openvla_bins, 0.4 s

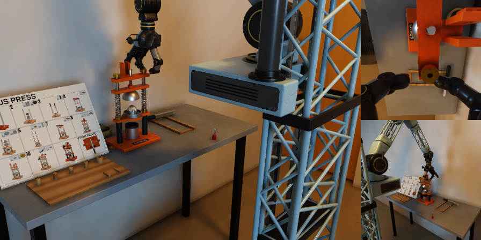R -137 -203 1532, -3 94 34, -65 -27 71, 40, tips 0 -30 158, 30 124 157, 0 32 161, -30 125 156. Base. Camera 629, 1 -94 -34

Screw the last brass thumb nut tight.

112 126 133 128 128 128 52 128 128 128 128 128 128 128 127 128 128 128 128 128 128 128
